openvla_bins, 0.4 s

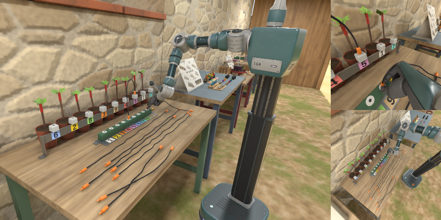R -116 -24 1378, -62 71 33, 8 -37 93, 0, tips 14 37 125, 17 57 126, 6 45 63, -10 43 57, -22 42 52. Base. Camera 558, 6 -93 -37

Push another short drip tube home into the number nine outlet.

127 125 127 128 128 128 0 128 132 126 129 125 126 128 128 128 128 128 128 128 128 128 128 128 128
